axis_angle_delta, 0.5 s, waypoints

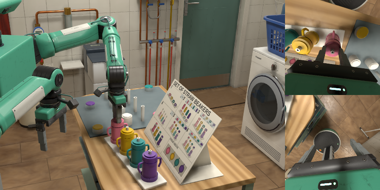R 360 -269 270, 0 0 -100, -21 -98 0, 110. L 497 145 133, 1 0 -100, -48 88 0, 40. Base. Camera 736 -1224 873, -8 91 -41, 99 10 2

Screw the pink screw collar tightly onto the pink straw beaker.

right position: 0.2 0.0 -0.1; rotation: -0.47 0.88 0.00 0.1
left position: 0.0 0.1 -1.6; rotation: 0.00 0.01 -1.00 28.7; gripper: 3.0
base: 0.0 0.0 -0.1
